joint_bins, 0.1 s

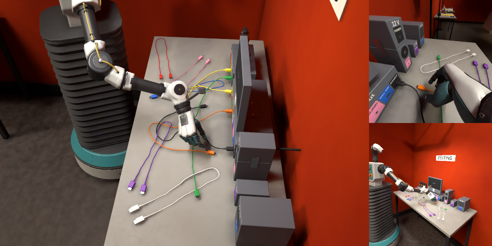R joints -9 59 71 10 -57 137, 341 -765 58, 51 -26 -82, -46 -89 -1, 14, tips 15 26 124, 15 68 125, 6 43 74, -10 41 66, -22 39 59. Torso joints 366. Base. Camera 25 -1567 1089, 19 65 -73, 96 -29 0

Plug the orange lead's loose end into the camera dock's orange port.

143 119 114 121 133 117 41 128 127 128 128 129 128 128 128 128 128 128 128 128 128 128 128 128 128 128
